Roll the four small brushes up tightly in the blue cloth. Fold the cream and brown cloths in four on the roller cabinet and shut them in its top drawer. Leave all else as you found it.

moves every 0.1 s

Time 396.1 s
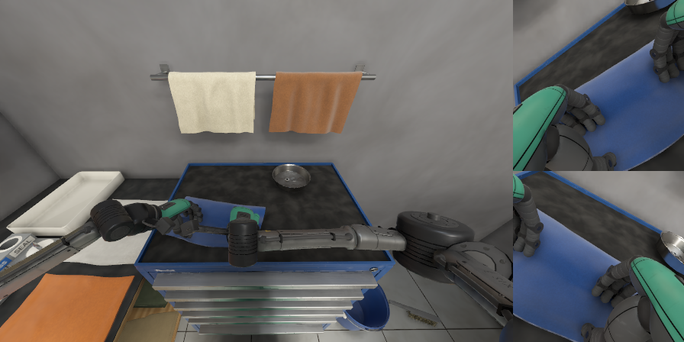C538 R484615323481597512511490599040t515520623i521575626m504575625r487574621l472578610e576573290 L451615327522597505473511404040t515481624i521425625m504426625r487425622l472422609e380573236 E500536

Rt500483500m500514500 Lt500516500m500492501l500495500
Rt500486500m500510500r500504500 Lt500513500m500494501r500496500
R500501500t500493501i500499500m500506501r500500501l500499500 Lr500497500
Rt500506501i500495500m500499501r500496500l500495500 L499501500t499511500m500495500r500497500
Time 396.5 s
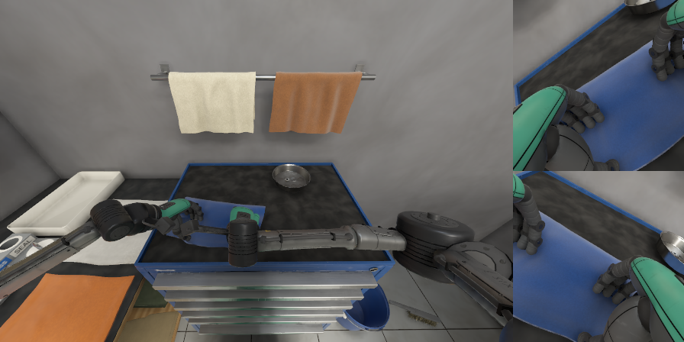C538 R484615323481597512511490599052t515512624i521577625m504581624r487578622l473580610e576573291 L451615327522597505473511404050t516487624i521423625m504422625r488422622l472419609e380573236 E500536

Rt501516499i500492499m500495500r500495500 Lt499509500i500498500
Rt501522497i500489498m500494500 Lt499508500r500498500
R500501501t501516497m500493499r500496500l500496500 L500502500t499503500i500500501m500498501r500501500l500501500
Rt500506499m500494500r500494500l500494500 Lt499495500i500503500m500501500r500506500l500506500
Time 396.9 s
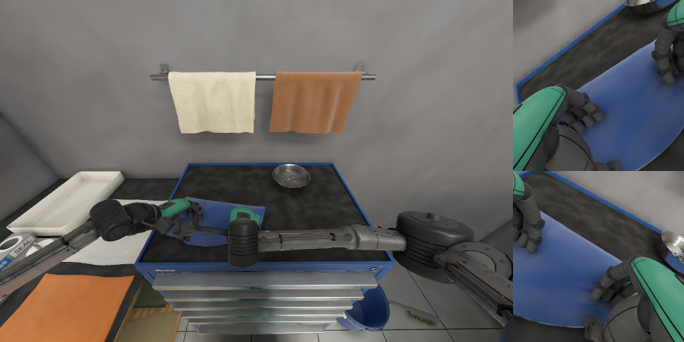C538 R484615323481597512511490599023t516532622i521566624m504574624r487572622l472574610e576574290 L451614327522597505473511404051t516488624i521422626m504421625r488422622l472420609e379572236 E500536

Rt499498501i500499500r500493500l500493500 Lt500489499i500506499m500502500
Rt499495502i500500501l500495500 L500501500t500487499i500506499m500503500r500505500l500505500
Rt499495502m500498501r500496500l500496500 Lt500492499r500503500l500503500
R500500500t499496501r500497500l500497500 Lt500498500m500503500r500504500l500503500
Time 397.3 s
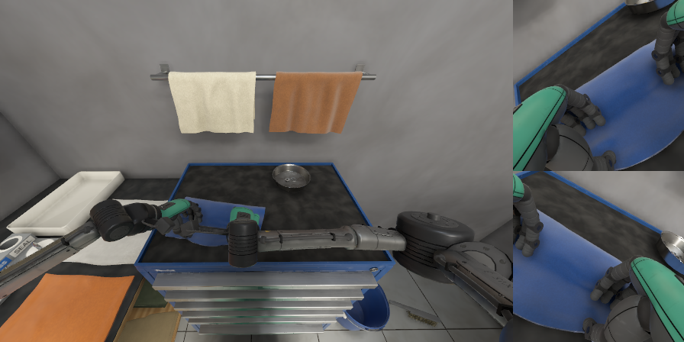C538 R484615323481597512511490599026t515527623i521566625m504571625r487566622l472568610e576573290 L451615327522597504473510404035t516476623i521429625m504424625r488428622l472426609e380572236 E500536

Rr500497500l500497500 Li500501500m500503500r500504500l500504500
Ri500499501m500498500l500497500 Lt499502501
R500501500t500498501r500498500 Lr500502500l500503500
Lr500502500
Rr500498500l500499500 Lm500501500l500502500
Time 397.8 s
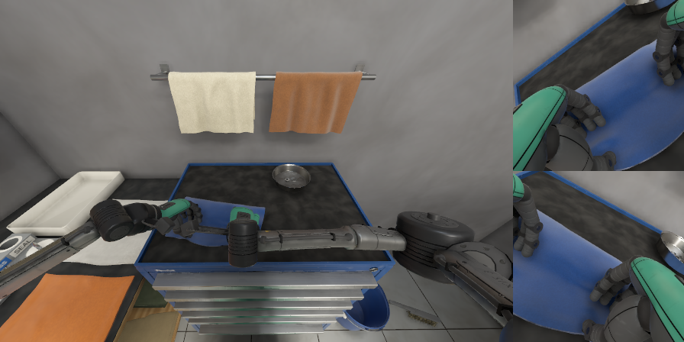C538 R484615323481597512511490599026t515526624i521565626m504569625r487563622l472564610e576574290 L451615327522597504473510404035t515477624i521429625m504427625r488432622l472430609e379572236 E500536

R500500499501500500500t500498500i500501500r500501500l500501500 L500500500501500500500t500502500r499500500l501500500
R500500499503500500500t500493500i500507500m500505500r500508500l500508500 L499500499503500500500t500505500i500496500m500497500r500494500l500494500
R500500499504500499500t500489500i500513500m500510500r500513500l500513500 L499500499505500499500t500508501i500492501m500494501r500489500l500489500
R500500499505500499500t500488501i500513500m500511500l500514500 L500499499505500499500t499508500i500491500m500493500r500489500l500488500
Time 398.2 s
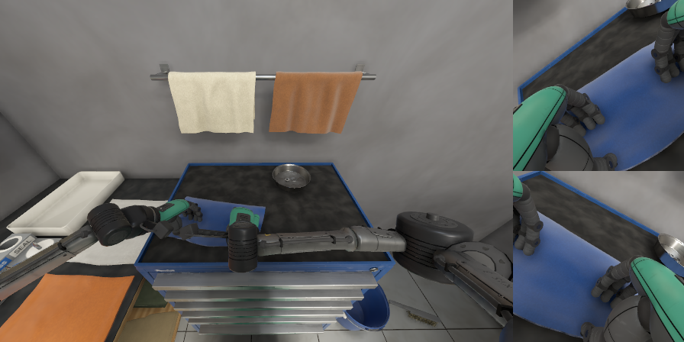C538 R484614323482597516511486598038t516521624i521574626m504575625r487572622l472574610e576574290 L451614327523597509473515405042t516481624i521424625m504423625r487425622l472423610e379572234 E500536

R499500499505500499500t499489501r500511500l500511499 L500499499505500499500t499508500i500494500r500492500
R499500499505500499500t499490500l500507499 L500500499505500499500t499508500
R499501499504500499500t499490500r500505500 L499500499504500499500t499507500
Rt499491500
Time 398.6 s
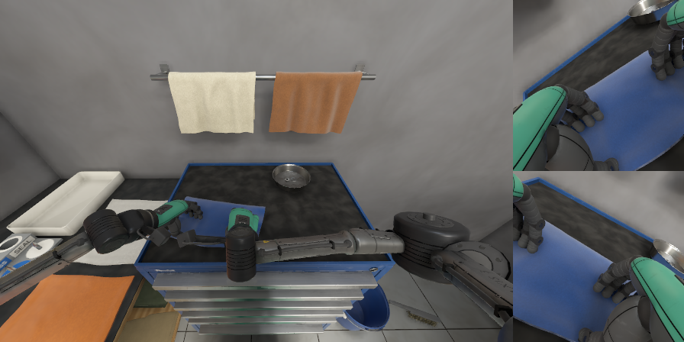C538 R484614323483596522511480597049t516515624i521580626m504580625r487580622l472583609e575574291 L451614327524596514473521406051t515485624i521420625m504420625r487420622l473418610e378571232 E500536

Rt498491500 L500502500t499506500
hold
L500501500t499505501
R500502500 Lt499505501
Rt498493500
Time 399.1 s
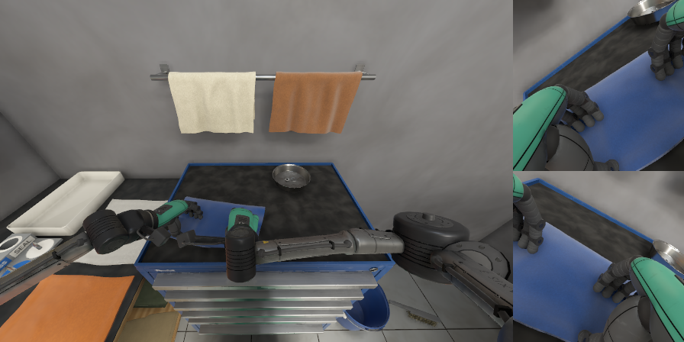C538 R484614323483596522511480597051t515513624i521580626m504580625r487580622l472583609e575574291 L451614327524596514473521406052t515487624i521420625m504420625r487420622l473418610e378571232 E500536

R500501499
hold
Rt498494501
R500502500
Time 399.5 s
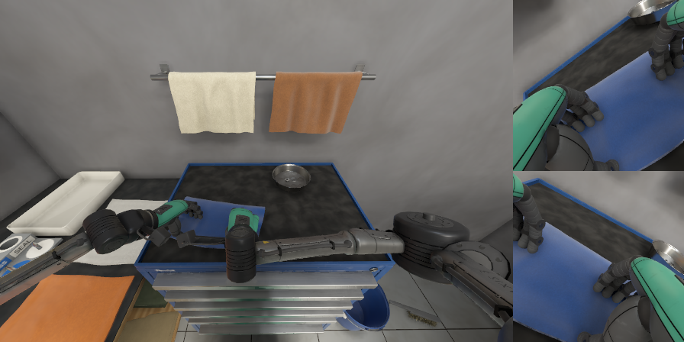C538 R484614323483596522511480597053t515512624i521580626m504580625r487580622l472583609e575574291 L451614327524596514473521406052t515487625i521420625m504420625r487420622l473418610e378571232 E500536

hold
R500503500498500500500 L499502501498500500500
R500503501496500501500t499497500i500499500r500499500l500498500 L499503501496500501500
R500503501495499501500t500504500i500497500m500499500r500494500l500494500 L500503502495500501500
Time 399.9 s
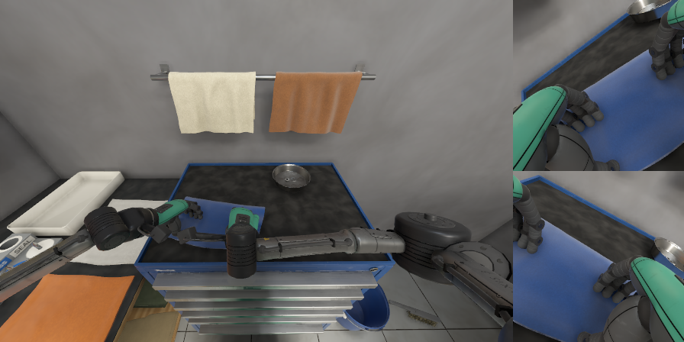C538 R484614323482597518511483598052t515512625i521579626m504580625r487580622l472582609e575574290 L451614327523597511473517405053t515487625i521420625m504420625r487420622l473418610e378571233 E500536

R501502501495499501500t501507499i500495500m500498500 L500502501495500501500
Rt500507499m500497500r500495500l500495500
Ri500497499m500497500r500496500l500496500 Lt499503500
Ri500498500m500497500r500496500l501495500
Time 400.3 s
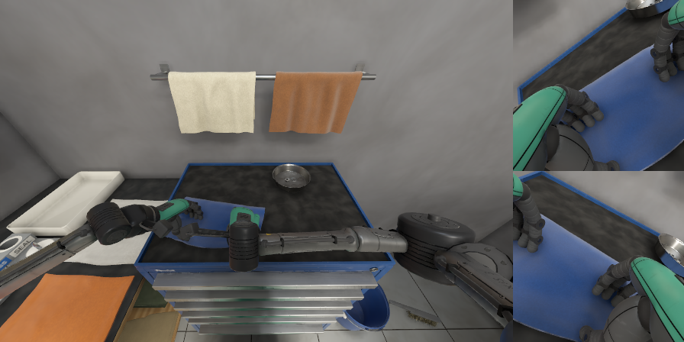C538 R484614323481597515510487599042t515519624i521574625m504577625r487573622l472575609e576574290 L451614327522597507473514405053t515488625i521420625m504420625r487419622l473418610e379571235 E500536

Ri500498500m500497500r500496500
Rt500499500r500497500 Lt499502500
Rr500498500l500498500 Lm499499501
Rm500499500r500498500
Ri500501500m500501500r500501500l500500501 Lt499509499i500493500m499492500r500493500l500493500
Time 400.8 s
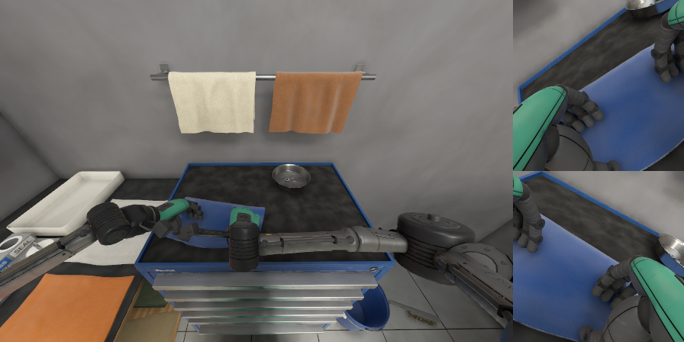C538 R484614323481597515510487599040t515519624i521573625m504574625r488569622l473571609e576574290 L451614327522597507473514405053t515488625i521420625m504420626r487419622l473417610e379571235 E500536

Rt500493501i500508501m500507501r500509501l500509502 Lt499514499i500490500m500487500r500490500l500492499
Rt500487500i500515500m500513500r500517501l500517500 L500502501t499515499m500486500r500491500
Rt499486500i500515500m500514500r500514501l500518498 Lt499515499i500493500m500488500r500494500l500497499
Rt499487499m500512499r500512499l501510498 Lt500513498m500491499r500495500
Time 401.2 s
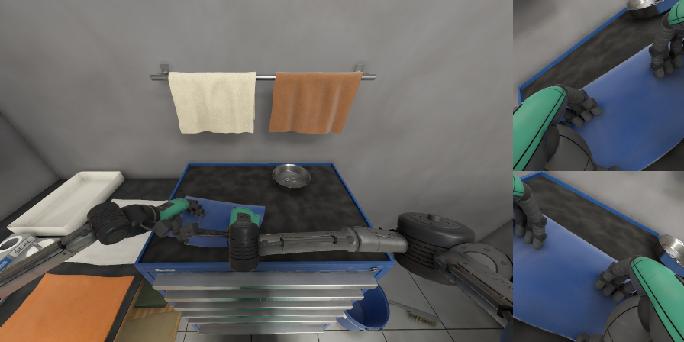C538 R484614323481597515510487599064t515507624i521587626m504587625r488584623l472589609e576574290 L451614327522597508473514405070t515495624i521410625m504410625r487411622l473411609e379571235 E500536

Rt499489500i500505500m499510500r500511498 L499502500
Rt500496500m499506500r500506499l500501500 Lt500511499i500498500m501493500r500496500
Rt500501501 L500501501t500504500i500500501m500497500r500500499l500501500
Rm500501500l499502500 Lt500489502i500505501m500505501r500506500l500505501
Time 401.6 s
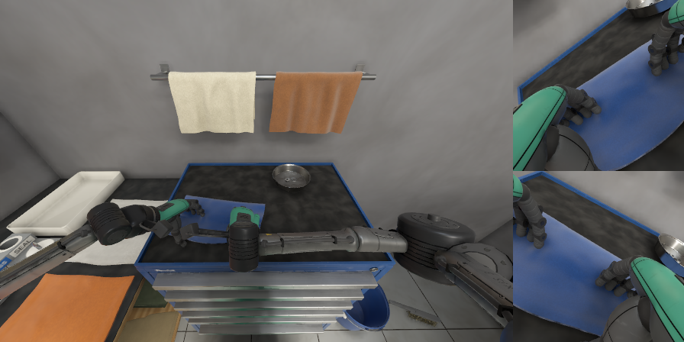C538 R484614323481597515510487599075t515501624i521590626m504594625r487591622l473591608e576574290 L451614327522597508473514405084t515505623i521408626m504404625r488408621l472409609e379571235 E500536

R500501500m500498500 L500501500t501479501i500510500m500509500r500507500l500504501
Rt500502500m500497500 L500501500t501473500i500513500m500510500
Lt501478499
R500502501t501502499 Lt500488499i500508499m500508500r500506500l500506500
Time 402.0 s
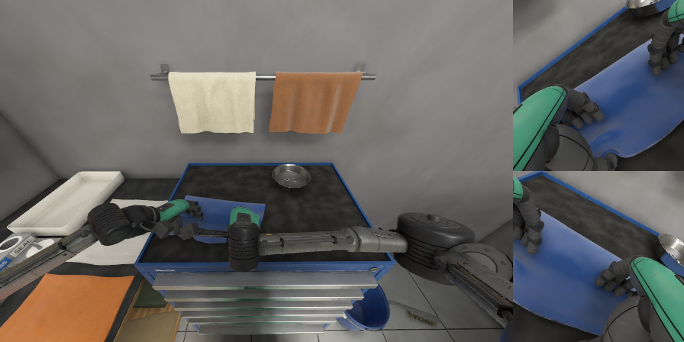C538 R484614323481597515510487599073t515502624i521590626m504591625r487591622l472591609e576574290 L451615327522597507473514405045t516478624i521421626m504414625r488414622l472413609e379572235 E500536

Li500507499m500509500r500511500l500511500
L501501500t499500500m500509500r500512500l500512500
L501502500t499501500i500503500m500506500r500510500l500509500
Lt499509500i500496500m500500501r500498500l500497500
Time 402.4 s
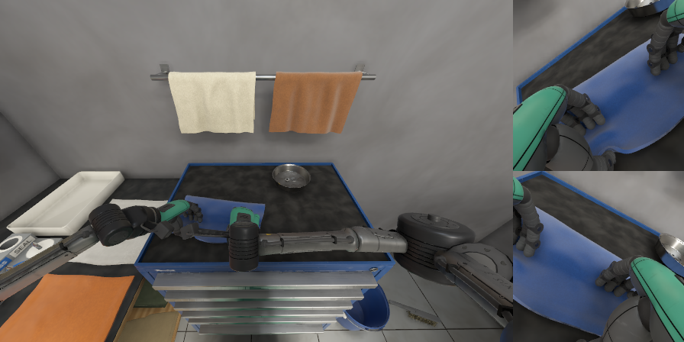C538 R484614323481597515510487599072t515503624i521590626m504591625r487591622l472591609e576574290 L451615327522597508473514405036t515476624i521427625m504424625r488428622l472426610e379572235 E500536

Rt500502501 L500502501t500514500i500489500m500493500r500489500l500488500
Lt500522500i500484500m500487500r500487501l500484499
Lt500524500i500487500m500488500r500487500l500488498
Lt500523499
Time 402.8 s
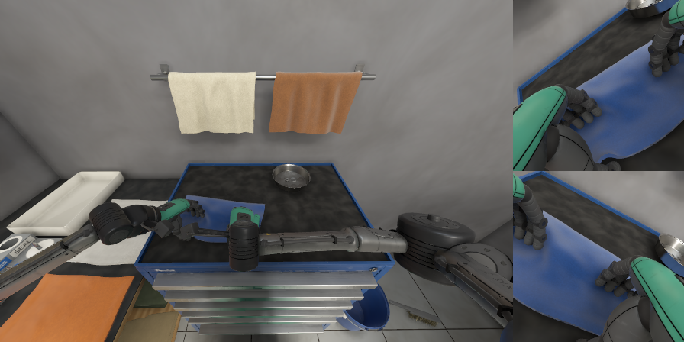C538 R484614323481597515510487599072t516504624i521590626m504591625r487591622l472591609e576574290 L451614328522597508473514405066t516492624i521411625m504411625r488412622l472409608e379572235 E500536

Lt499520499r500495499
Rt499501500 L500504498t499515498
L499503498t498511498
L499503499500500500500
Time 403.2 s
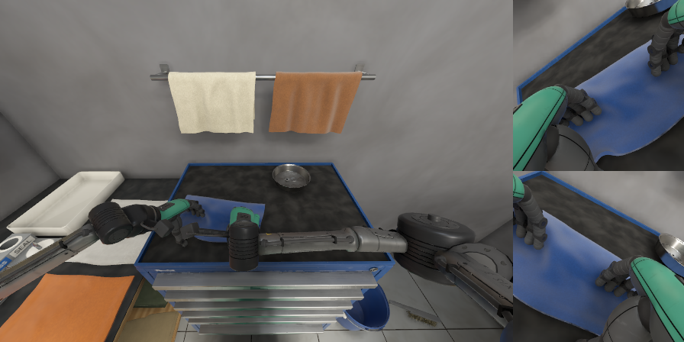C538 R484614323481597515510487599072t515504624i521590626m504591625r487591622l472591609e576574290 L451614327522597507473513405081t516506623i521410625m504410626r488409621l472408608e379572235 E500536

Lt498503499
L500502500t497500500
Lt497498501
Rt499501500 Lt497497501
Lt497494501
Lt497493500
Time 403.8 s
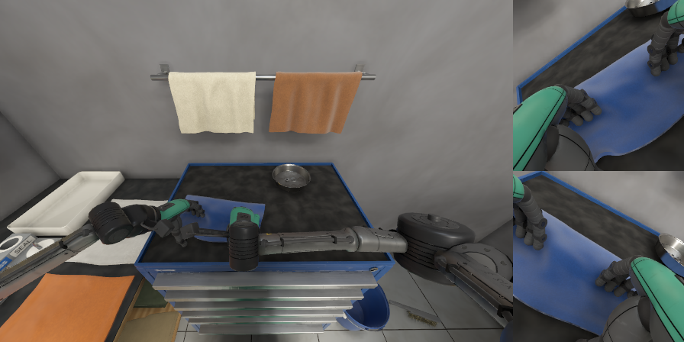C538 R484614323481597515510487599072t515504624i521590626m504591625r487591622l472591609e576574290 L451614327522597507473513405080t515505624i521410625m504410626r488409621l472408608e379572235 E500536

Lt498491500
Lt498491500
Rt499500500 Lt498492500
Lt499494500
L500501501
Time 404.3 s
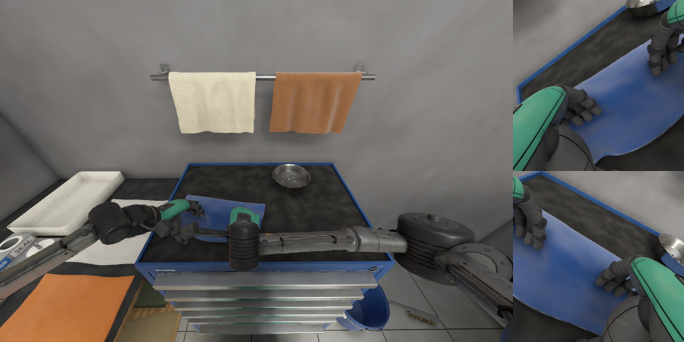C538 R484614323481597515510487599072t515504624i521590626m504591625r487591622l472591609e576574290 L451614327522597507473513405072t514497624i521410625m504410626r488409621l472408608e379572235 E500536

R499499500 L500499500t499496501
R499496499t498500500 L500496499
R499493498t499500500 L500493499t500500501
R500491498500500500500t500499500 L500491498500500500500t501502500
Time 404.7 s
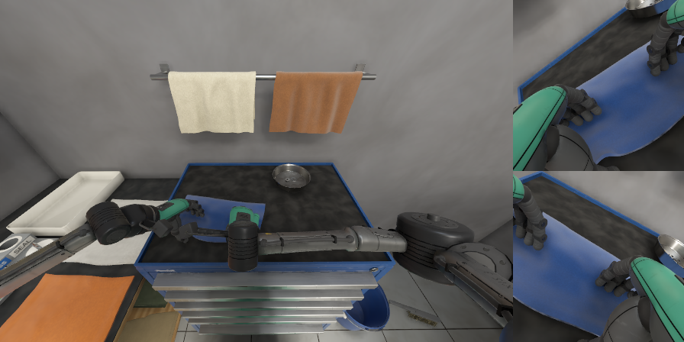C538 R484613322481597515510487599072t514504624i521590626m504591625r487591622l472591609e576574290 L451613326522597507473513405069t513494625i521410625m504410626r488409621l472408608e379571235 E500536

R500491498 L500491498t502503500
R500491498t501500500 L499492497
R500492498t501500500 L499492498
R500493498 L500493498
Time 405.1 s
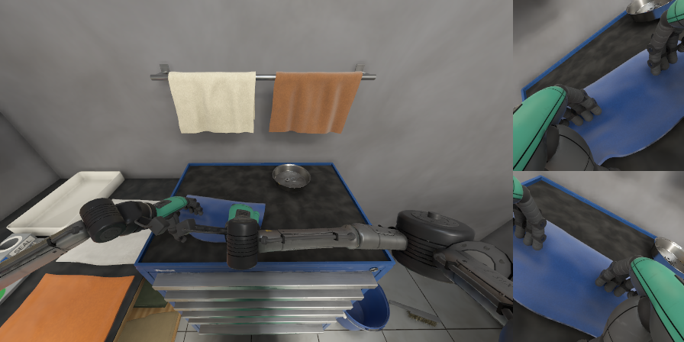C538 R484610322481597515510487599072t515504624i521590626m504591625r487591622l472591609e576573291 L451610326522597507473513405071t515496625i521410625m504410626r488409621l472408608e377568235 E500536

R500495499 L500495499
hold
hold
hold
R502499500498502498500t500505500i500497500m500494500r500495500l500494501 L496498501498499502500t500495500i500507500m500506500r500506500l501510501
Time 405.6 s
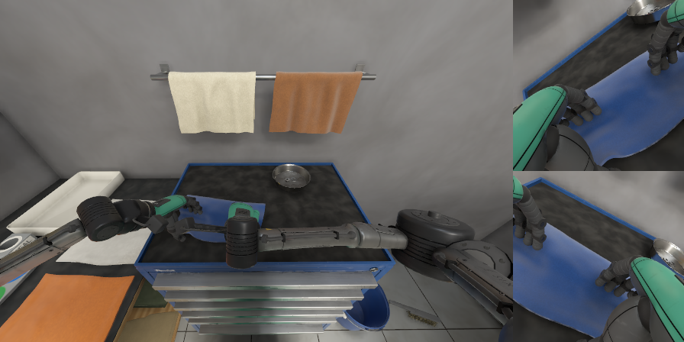C538 R484608321481597515510487599072t515503624i521590626m504591625r487591622l472591609e576573291 L451609325522597507473513405071t515496625i521410625m504410626r488409621l472408608e377568235 E500536

R504497500496503497500t500511500i500491500m500489500r500489500l500489501 L492496502497498504500t500490500i500512500m500511500r500512500l501515501
R505496500495503497500t500512500i500490500m500488500r500488500l500489500 L490495503496497505500t500489500i500513500m500512500r500512500l500515501
R506496500494503497500t500511500i500490500m500488500r500488500 L490496503496497505500t500490500i500512500m500512500r500512500l500513500
R506496500494504496500t500510500i500489500m500488500r500488500l500494499 L491496503496497505500t500490500i500512500m500513500r500512500l500505500
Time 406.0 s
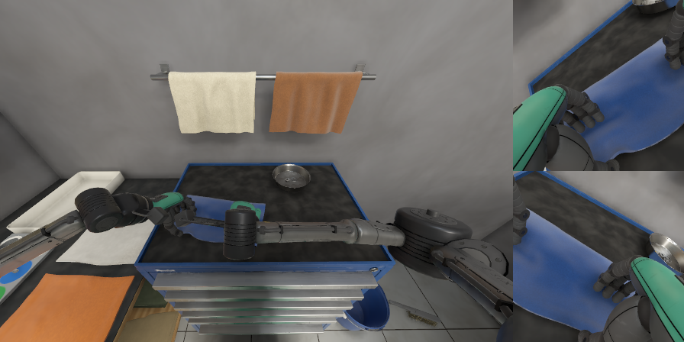C538 R486607321486599509514493599049t515515624i521580626m504578625r487578622l473578609e575572292 L447607326516599503476507403047t515485625i521424625m504423626r488422621l472425609e377567237 E500536

R506496501495504496500t500509500i500488500m500489500r500489500l500496500 L490496503497497505500t500491500i500505500m500506500r500507500l500505500
R505496500495504496500t500508500i500494500m500495500r500495500l500495500 L490496503497496505500t500491500i500504500m500506500r500505500
R505496500496503497500t500503500i500495500m500497500r500497500l500495500 L490496503497497505500t500498499i500502500m500502499r500503500
R503498500497502498500m501500500 L494497502497498503500t500492498i500507499m500505499r500502500
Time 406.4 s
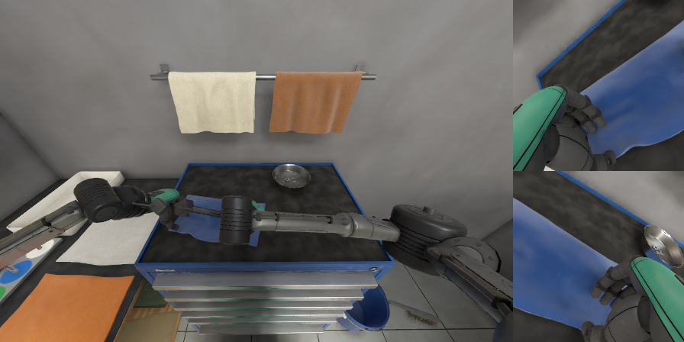C538 R489606321491600502519499598029t515525625i521570626m504569625r487569622l473573609e573571293 L443606327509600499480501402029t515476625i521431625m504432626r488431621l472430609e377567240 E500536

R502499500t500503499i500495499m500498500 Lt500499500i499500500m500501500
Rt500502500i500499500m500499500 Lt500492499i500502500m500502500
Lt500502501i500498501m500499501
Ri500501500 Lt500501500m500499500
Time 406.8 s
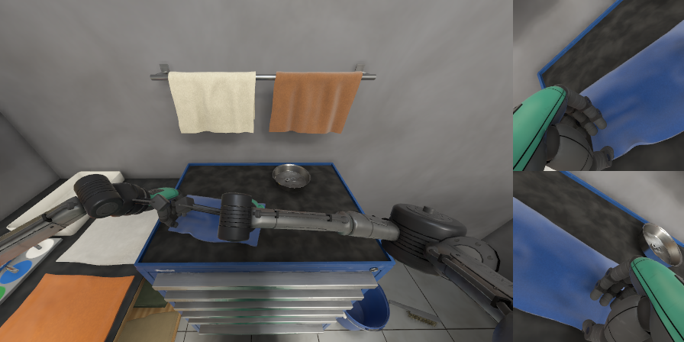C538 R489606321492600501520500598026t515526624i521567626m504567625r488568622l473570609e572571293 L442605327508600498481499402022t515471624i521433625m504434625r488432621l472430609e378567240 E500536

hold
hold
R500500501
R500500502 L500500502 B499500500
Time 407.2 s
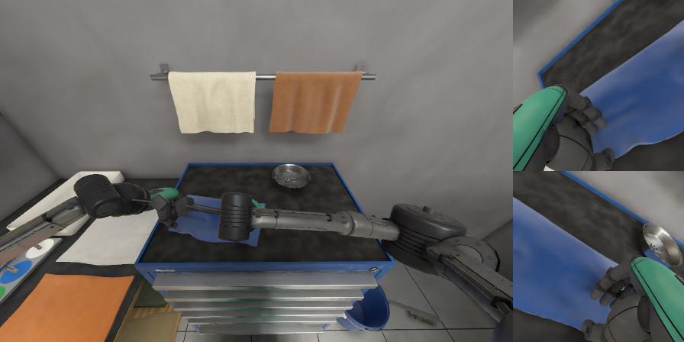C538 R489606321492600501520500598026t515526625i521567625m504567625r488568622l473570609e572571293 L442605327508600498481499402026t515473624i521432626m504432625r488432621l472430609e378567240 E500536

R500500503 L500500503 B497500500
R500500504e500496502 L500500505 B495500500
R500499505 L501500505 B494500500
R500499507 L501499507 B492500500
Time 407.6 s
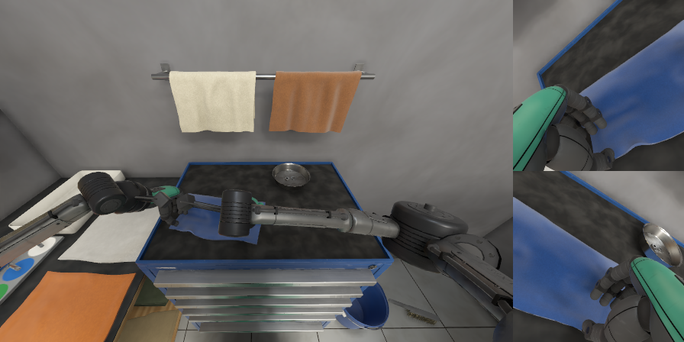C538 R489606323492600501520500598026t515526625i521567625m504567625r488568622l473570609e572570294 L442606330508600497481499402026t515473624i521432626m504432625r488432621l472430609e379569242 E500536

R500500510 L500499509 B491500500
R500500511 L500500511 B489500500
R500499512 L500500512 B488500500
R500499513 L500499513 B487500500
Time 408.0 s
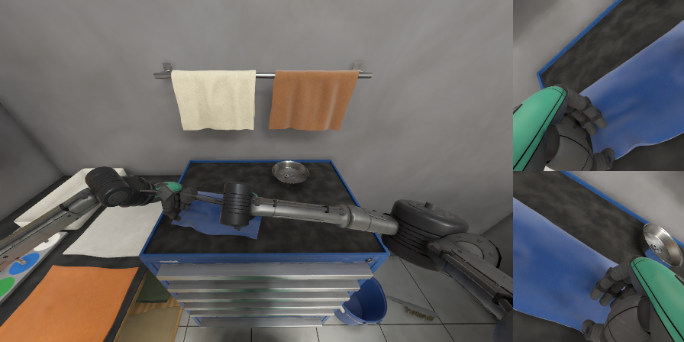C538 R489606328492600501520501598026t515526625i521567625m504567625r488568622l473570609e572570294 L442606334508600497481499402026t515473624i521432626m504432625r488432621l472430609e381572246 E500536

R500499513 L500499513 B486500500
R500500515 L500500515 B485500500
R500500516 L500500516 B484500500
R500500516 L501499516 B484500500
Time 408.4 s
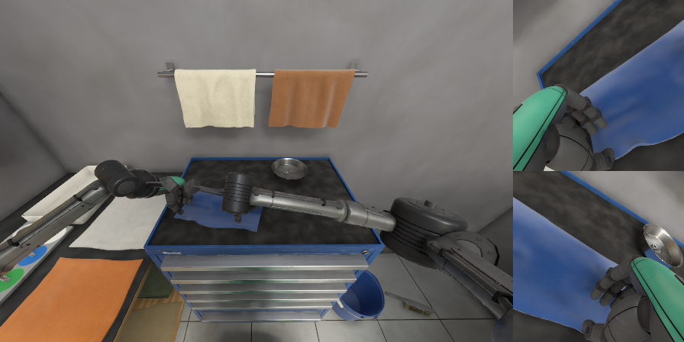C538 R489606334492600501520501598026t515526625i521567625m504567625r488568622l473570609e572569295 L442606340508600497481499402026t515473624i521432626m504432625r488432621l472430609e384575251 E500536

R500500517 L501499517501500500500 B483500500
R500499518 L500499518 B482500500
R500499518e498494503 L500500518 B482500500
R500499518 L500499518 B482500500
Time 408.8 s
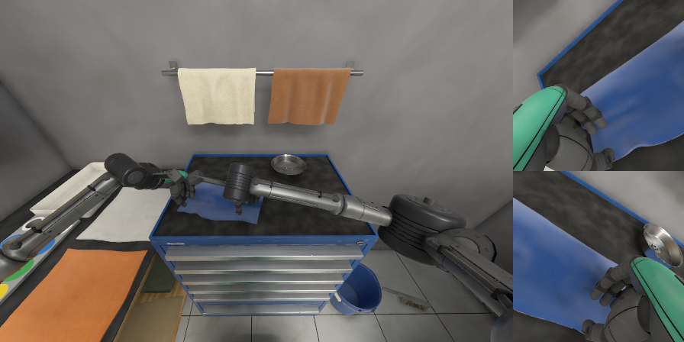C538 R489606341491600501520501598026t515526625i521567625m504567625r488568622l473570609e571568296 L442606348509600498480499402026t515473624i521432626m504432625r488432621l472430609e388577256 E500536

R500500518 L500500518 B482500500
R500500518 L500500518 B482500500
R500500517 L500500517 B482500500
R500499516 L500499517 B483500500
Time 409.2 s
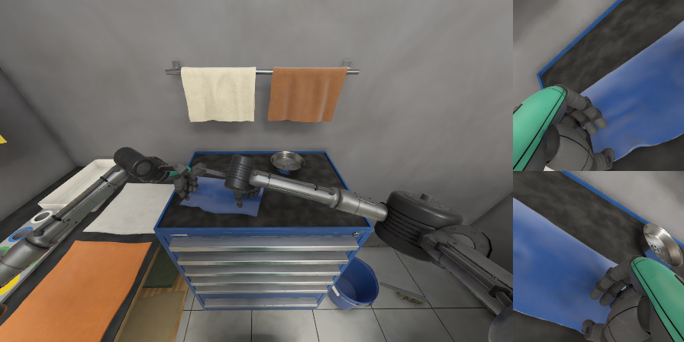C538 R489606348491600501520501598026t515526625i521567625m504567625r488568622l473570609e569566297 L442606355508600498480499402026t515473624i521432626m504432625r488432621l472430609e391579262 E500536

R500500516 L500499516 B484500500
R500499516 L501499515 B485500500
R500500516 L500500515 B485500500
R500499514 L500500514 B486500500
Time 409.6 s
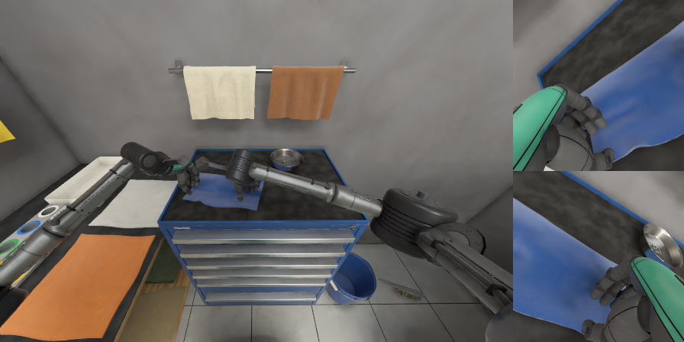C538 R489606355491600501520501598026t515526625i521567625m504567625r488568622l473570609e567565297 L442606361508600498481499402026t515473624i521432626m504432625r488432621l472430609e395579266 E500536

R500499512 L500499512 B488500500
R500500510 L501499511 B489500500
R500501510500500499500 L500500510 B490500500
R500500508 L500501509 B491500500
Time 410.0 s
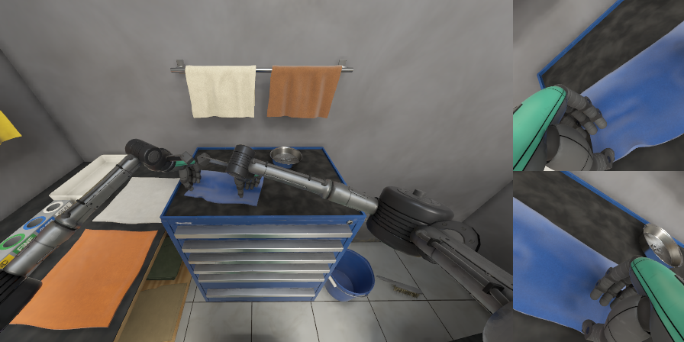C538 R489606359492600501520501598026t515526625i521567625m504567625r488568622l473570609e565565298 L442606366509600498481500402026t515473624i521432626m504432625r488432621l472430609e397579269 E500536

R500499507 L500500506 B493500500
R500500505 L500499505 B495500500
R500500504 B497500501
L500500503
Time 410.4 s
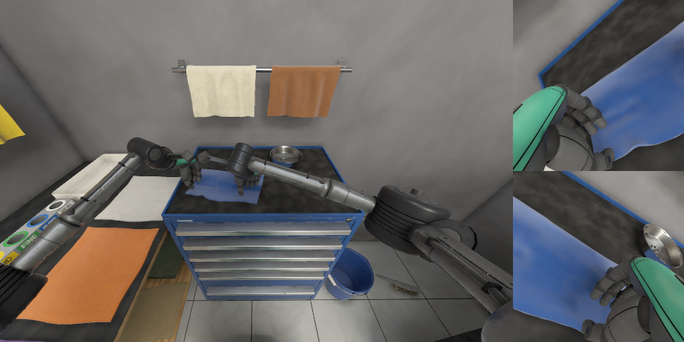C538 R489606361492600501520501598026t515526625i521567625m504567625r488568622l473570609e564564298 L442605367509600498481500402026t515473624i521432626m504432625r488432621l472430609e398579271 E500536

hold
hold
hold
L500499499
hold
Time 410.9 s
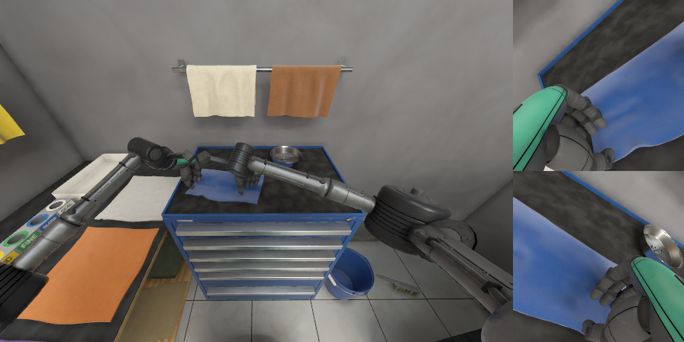C538 R489606361492600501520501598026t515526625i521567625m504567625r488568622l473570609e564564297 L442606368509600498481500402026t515473624i521432626m504432625r488432621l472430609e399579270 E500536

hold
hold
R500504500t500503500i500499500r500498500l500498500 L501504500i500502499r500502500l500502500
R500509500t500507498i500497499m500498499 L501509500t500494499i500505499m500502500
R500512500t500502500i500499500m500499500l500498500 L502512500t500499500i500502500m500501500
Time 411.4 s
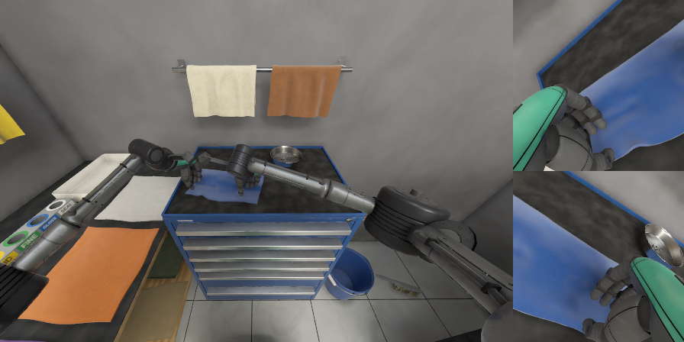C538 R489607361492600501520501598022t515529624i521566625m504567625r488566622l472569609e564565297 L442607368509600498481500402024t515472624i521434625m504433625r488433621l472432609e399579270 E500536

R500512501t500505499i500497500m500498500 L502512501t500494499i500503499m500502499
R500511501t501507498i500496499m500498499 L502512501t500501501i500499500m500501500
R500511501t500498500i501500500m500499500 L501512501t500498500i500501500m500501500
R500511500501500501500i500502500 L501511501t500495499i500503500m500502500
